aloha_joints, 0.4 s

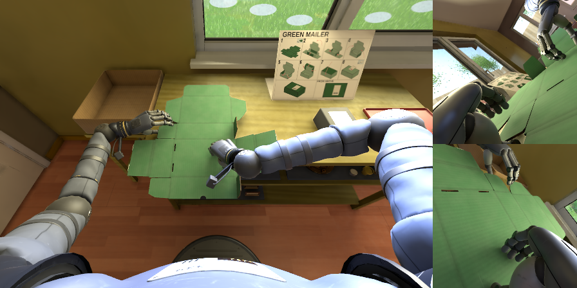R joints 76 29 -113 119 13 -62 82, 453 -10 18, 20 0 -98, 81 56 17, 49, tips 14 16 124, 21 82 125, 4 77 125, -12 80 122, -27 82 109. L joints 28 27 -10 57 117 -76 -110, 600 212 38, 42 -66 -62, -3 67 -74, 51, tips 15 -14 124, 21 -80 125, 4 -80 125, -12 -80 122, -28 -82 109. Torso joints 604. Base. Head 0 54. Camera 119 -1 586, 58 0 -81, 0 -100 0
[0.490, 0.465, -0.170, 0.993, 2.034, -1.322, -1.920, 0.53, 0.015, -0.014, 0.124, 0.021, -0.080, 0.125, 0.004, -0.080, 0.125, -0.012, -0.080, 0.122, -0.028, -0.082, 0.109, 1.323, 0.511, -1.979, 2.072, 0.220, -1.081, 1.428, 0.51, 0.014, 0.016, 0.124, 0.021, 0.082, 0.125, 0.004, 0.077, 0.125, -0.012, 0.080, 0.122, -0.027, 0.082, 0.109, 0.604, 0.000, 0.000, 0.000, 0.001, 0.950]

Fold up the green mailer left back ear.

[0.465, 0.480, -0.188, 1.137, 1.996, -1.278, -1.812, 0.52, 0.015, -0.013, 0.124, 0.021, -0.080, 0.125, 0.004, -0.079, 0.126, -0.012, -0.080, 0.122, -0.027, -0.081, 0.109, 1.379, 0.501, -1.975, 1.983, 0.489, -0.949, 1.341, 0.30, 0.015, 0.021, 0.124, 0.021, 0.075, 0.125, 0.004, 0.078, 0.125, -0.012, 0.080, 0.122, -0.027, 0.081, 0.109, 0.603, 0.000, 0.000, 0.000, 0.002, 0.949]
